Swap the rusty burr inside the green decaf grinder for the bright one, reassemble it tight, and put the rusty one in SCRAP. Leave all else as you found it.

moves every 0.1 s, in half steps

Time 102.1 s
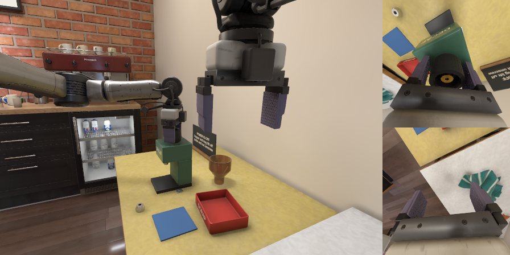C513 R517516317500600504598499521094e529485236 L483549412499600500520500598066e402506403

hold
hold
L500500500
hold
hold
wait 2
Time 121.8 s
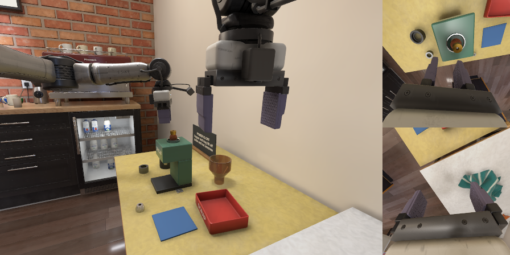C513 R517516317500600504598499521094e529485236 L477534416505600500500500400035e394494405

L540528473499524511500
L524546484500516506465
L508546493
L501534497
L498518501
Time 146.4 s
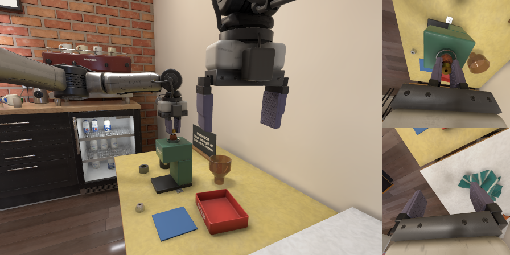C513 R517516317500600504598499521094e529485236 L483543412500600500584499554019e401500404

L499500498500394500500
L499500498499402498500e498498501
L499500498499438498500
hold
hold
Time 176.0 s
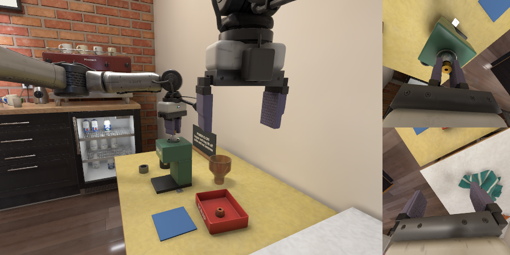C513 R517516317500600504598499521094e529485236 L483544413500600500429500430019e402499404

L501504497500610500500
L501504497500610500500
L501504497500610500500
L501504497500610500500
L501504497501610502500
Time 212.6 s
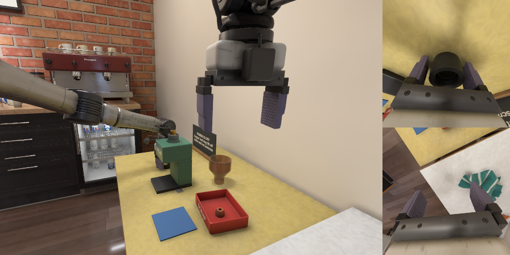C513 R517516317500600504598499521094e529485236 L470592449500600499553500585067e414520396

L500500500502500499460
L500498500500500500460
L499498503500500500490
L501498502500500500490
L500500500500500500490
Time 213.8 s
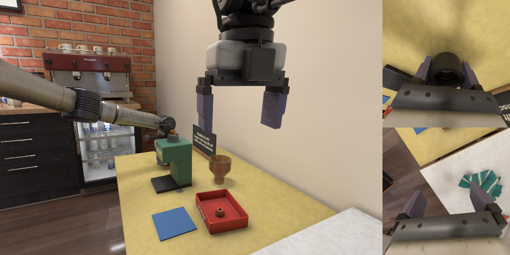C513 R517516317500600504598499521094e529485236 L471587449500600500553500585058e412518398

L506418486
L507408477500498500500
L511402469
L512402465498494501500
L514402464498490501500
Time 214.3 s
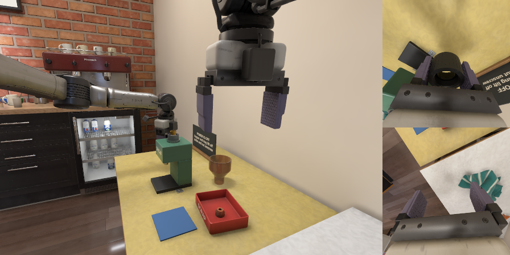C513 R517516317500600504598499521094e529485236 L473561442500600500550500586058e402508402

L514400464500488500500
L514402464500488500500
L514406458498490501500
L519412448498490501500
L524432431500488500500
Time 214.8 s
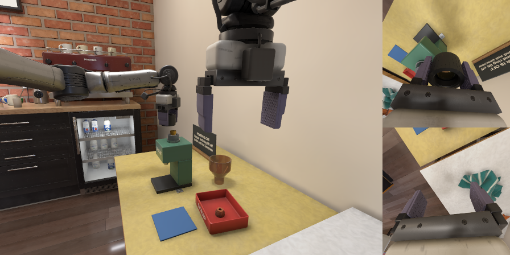C513 R517516317500600504598499521094e529485236 L477536429500600500541500591058e400501404

L529452419499488498500
L527482420497492499500
L524504431498494501500
L515524455498494501500
L509534481
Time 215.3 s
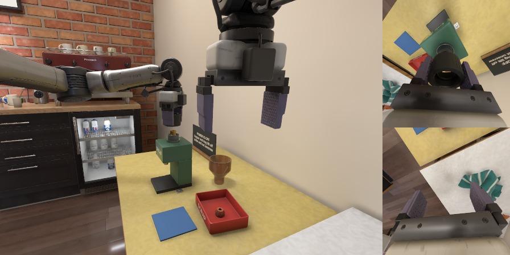C513 R518516317500600504598499521094e529485236 L483536413500600500534500594058e403502404

L501524496
L500508500
hold
hold
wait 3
L500512500
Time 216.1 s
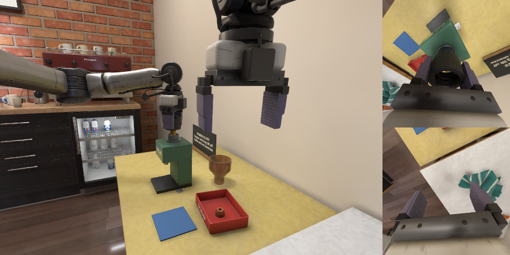C513 R517516317500600504598499521094e529485236 L483538412500600499534500594058e403503403

L500526500
L500534500
L500534500502500499500
L500528500
L500522500
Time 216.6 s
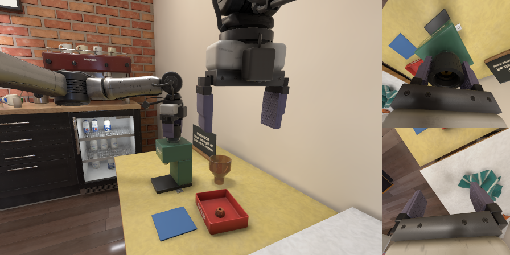C513 R517516317500600504598499521094e529485236 L483546412500600500534500594058e402505403

L500518500
L500514500
L500508500
hold
hold
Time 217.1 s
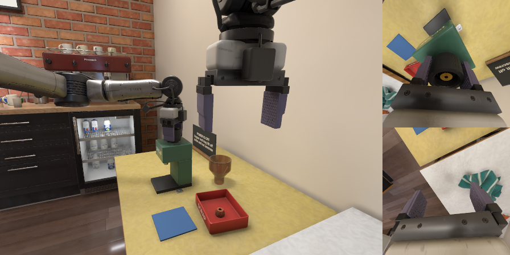C513 R517516317500600504598499521094e529485236 L483548412500600500534500594058e402506403

L500502500500546500500
L500502500501590502500
L500502500501608502500
L500502500501610502500
L500502500501610502500
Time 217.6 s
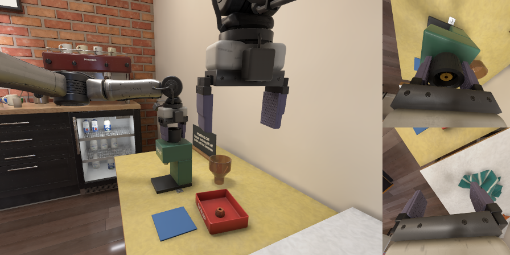C513 R517516317500600504598499521094e529485236 L483548412500600500588500547058e402505403

L500502500501610502500
L500502500501610502500
L500502500501610502500
L500502500501610502500
L500502500503608501500e499488503
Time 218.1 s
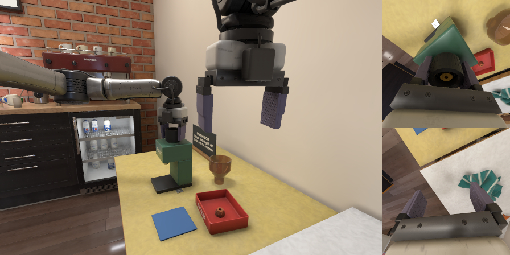C513 R517516317500600504598499521094e529485236 L483548412500600499586499449058e402504403

L500502500503608501500
L500502500503608501500
L500502500503610501500
L500500500503610501500
L500500500503610501500
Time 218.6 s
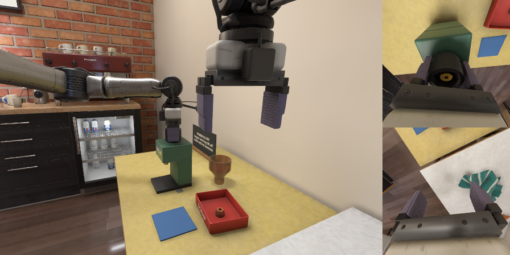C513 R517516317500600504598499521094e529485236 L483549412500600499502499400058e402502404

L500500500503608501500
L500500500503608501500
L500500500503610501500
L500500500502608499500
L500500500502608499500
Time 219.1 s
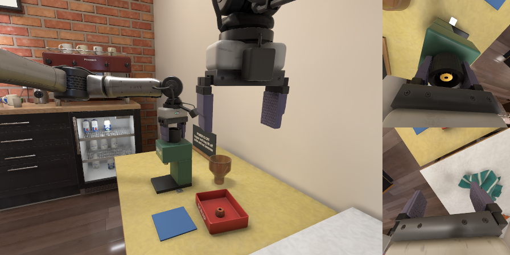C513 R517516317500600504598499521094e529485236 L483549412500600499416499446058e402501404

L500500500502610499500
L500500500502608499500
L500500500500608500500
L500500500500608500500
L500500500500608500500
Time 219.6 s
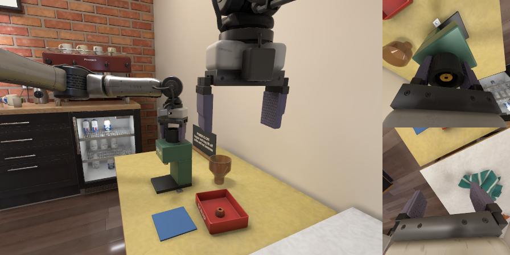C513 R517516317500600504598499521094e529485236 L483549412500600500410500543058e402501404

L500500500500608500500
L500500500500608500500
L500500500500602500510
L500500500500564500508
L500500500500524500500
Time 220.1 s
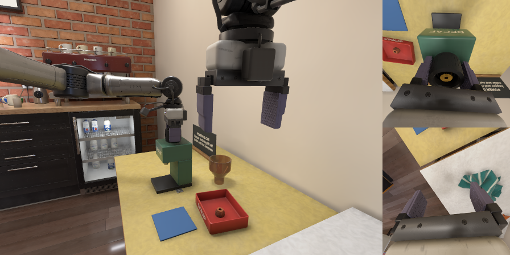C513 R517516317500600504598499521094e529485236 L483549412500600500476500597058e402500404

hold
hold
hold
hold
hold
L500500500500454500500e503494501
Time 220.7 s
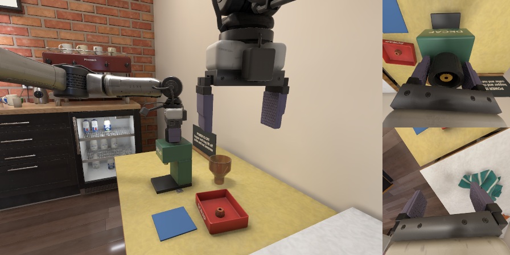C513 R517516317500600504598499521094e529485236 L483549412500600500477500597066e402500404

L500500500500406500500
L500498500500390500500
L500500500500390500500
L500502500500388500500
L500500500500388500500
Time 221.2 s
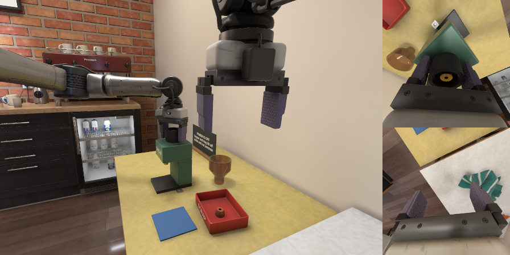C513 R517516317500600504598499521094e529485236 L483549412500600500407500537066e402500404

L500498500502388499500
L500500500502388499500
L499502498499388498500
L499500498499388498500
L500500500500390500500
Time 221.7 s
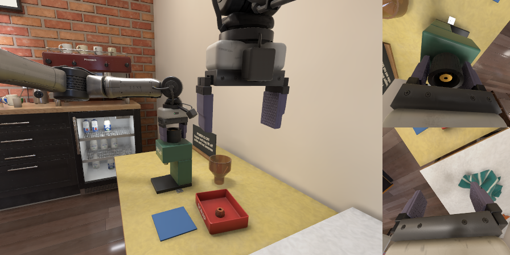C513 R517516317500600504598499521094e529485236 L483549412500600500422500438066e402502404

L500500500500388500500e500498500
L500500500500388500500
L500500500502388499500
L500500500502390499500
L500500500499390498500
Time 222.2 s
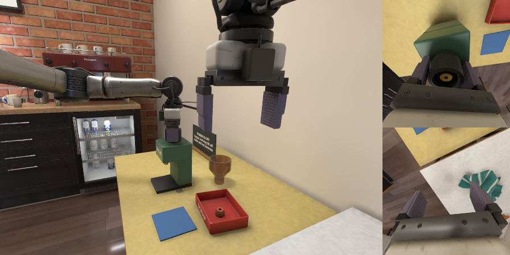C513 R517516317500600504598499521094e529485236 L483549412500600500514500401066e402502404

L500500500499388498500
L500500500500388500500
L500500500500388500500
L500500500500388500500
L500500500502388499500
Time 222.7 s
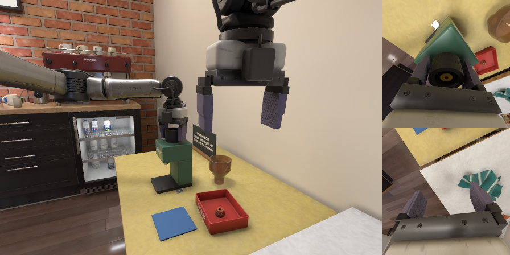C513 R517516317500600504598499521094e529485236 L483549412500600500593500463066e402504403

L500500500502390499500
L500500500499388498500e498500501
L500500500499396498500
L500498500500434500500
L500500500
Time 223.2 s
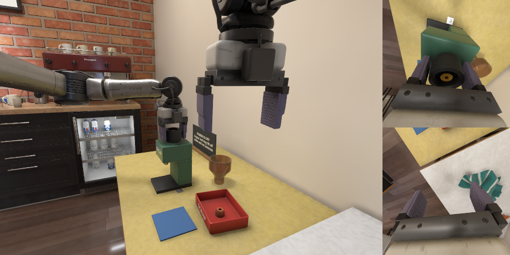C513 R517516317500600504598499521094e529485236 L483549412500600500587500550066e402505403

hold
L500500500500500500460
L500500500500500500460
L500500500500500500460
hold
L500500500500500500460
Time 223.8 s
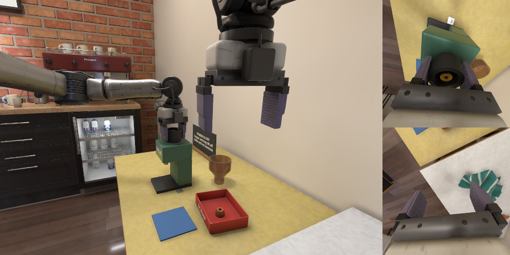C513 R517516317500600504598499521094e529485236 L483549412500600500586500551058e402505403

L500500500500500500490
L500500500500500500490
L500500500500500500490
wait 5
L500502500500516500500
L500502500500538500500
L500502500500568500500
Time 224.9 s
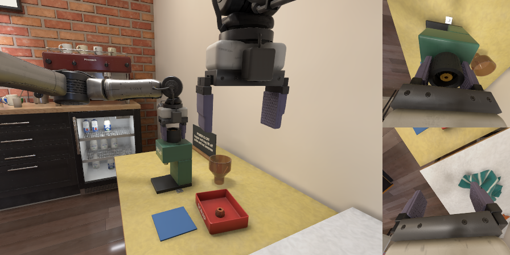C513 R517516317500600504598499521094e529485236 L483549412500600500594500534058e402505403

L500502500500594500500
L500502500500606500500
L500502500501608502500
L500502500501608502500
L500502500501610502500
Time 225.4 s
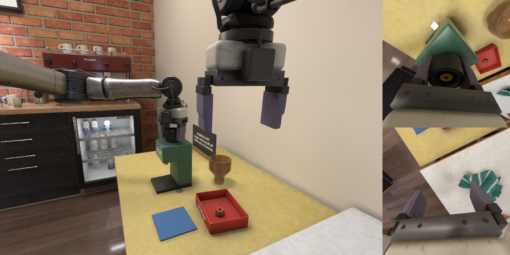C513 R517516317500600504598499521094e529485236 L483549412501600500580499440058e402504403

L500502500501608502500
L500502500501608502500
L500502500501608502500
L500502500501610502500
L500502500503610501500
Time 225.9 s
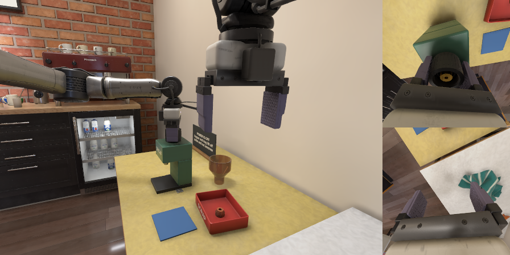C513 R517516317500600504598499521094e529485236 L483549412501600499491499400058e402503404

L500502500503608501500
L500502500503608501500
L500502500503608501500
L500502500503608501500e501488502
L500502500503608501500
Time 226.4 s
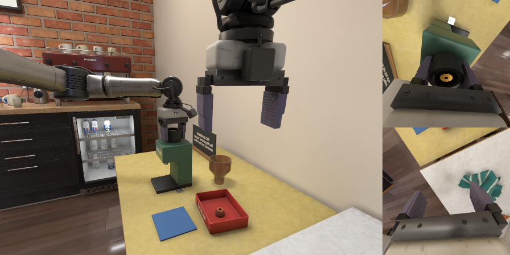C513 R517516317500600504598499521094e529485236 L483549412500600499411500455058e402501404

L500502500502610499500
L500500500500608500500
L500500500500608500500
L500500500500608500500
L500500500500608500500
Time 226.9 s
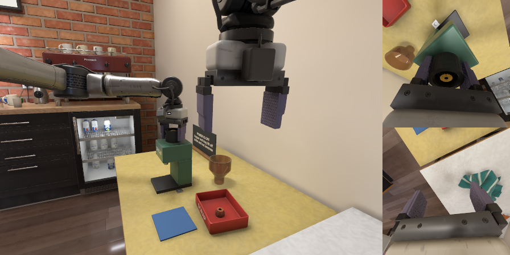C513 R517516317500600504598499521094e529485236 L483549412500600500415500552058e402500404

L500500500501608502500
L500500500501610502500
L500500500501602502510
L500500500501562502508
L500500500501522502500
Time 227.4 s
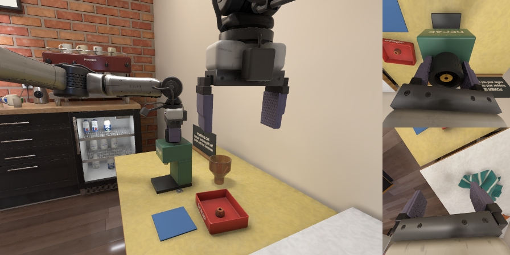C513 R517516317500600504598499521094e529485236 L483549412500600500477501597063e402500404

hold
hold
hold
hold
hold
L500500500501456497500
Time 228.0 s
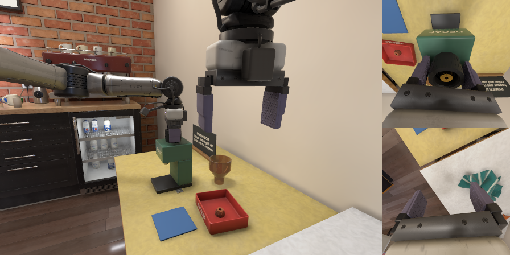C513 R517516317500600504598499521094e529485236 L483549412500600500473500596066e402500404

L500500500501412497500
L497500499500396500500
L500500500500394500500
L500500500499394498500
L500500500499396498500e498498501
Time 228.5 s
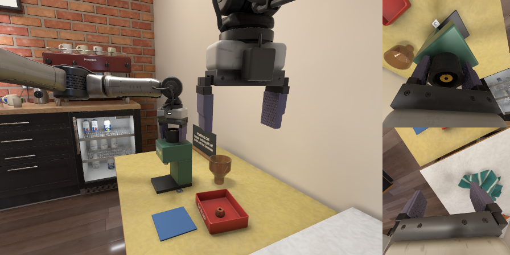C513 R517516317500600504598499521094e529485236 L483549412500600500405500532066e402501404

L500500500500394500500
L500500500500392500500
L500500500500394500500
L500500500500396500500
L500500500500394500500
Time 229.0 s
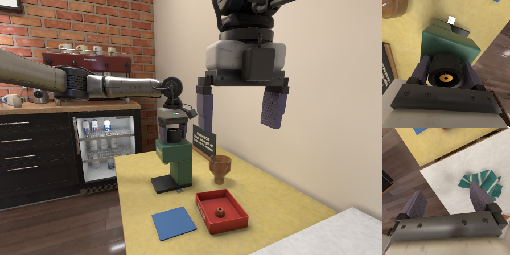C513 R517516317500600504598499521094e529485236 L483549412499600500421499439066e402501404

L500500500501394497500
L500500500501394497500
L500500500500394500500
L500500500500394500500
L502500499499394498500e498498501
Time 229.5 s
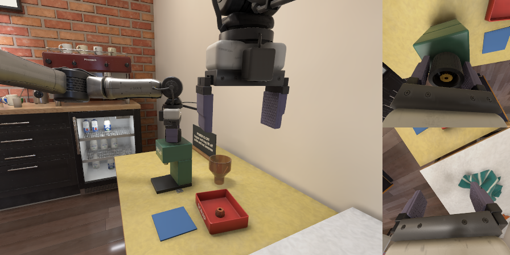C513 R517516317500600504598499521094e529485236 L483549412500600500509500400066e402503404

L500500500499394498500
L500498500500394500500
L500500500500394500500
L502500499500394500500
L499500498500394500500
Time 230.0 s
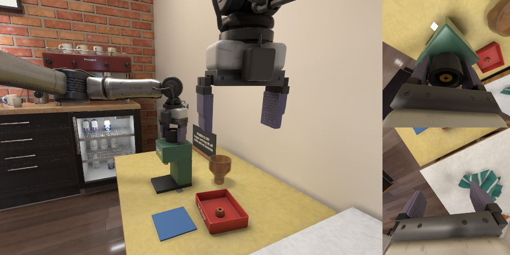C513 R517516317500600504598499521094e529485236 L483549412500600500588500453066e402504403

L500500500500394500500
L498500501500394500500
L500500500502402499500
L500500500502438499500
hold
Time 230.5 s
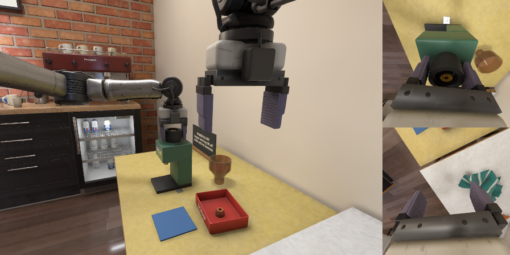C513 R517516317500600504598499521094e529485236 L483549412500600500596500528066e402505403

hold
L500500500500500500460
L500500500500500500460
L500500500500500500460
hold
L500500500500500500460
L500500500500502500490
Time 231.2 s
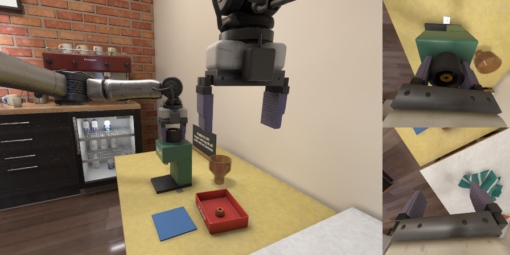C513 R517516317500600504598499521094e529485236 L483549412500600500596500528058e402505403

L500500500500502500490
L500500500500500500490
hold
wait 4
L500500500498542501500
L500500500498584501500
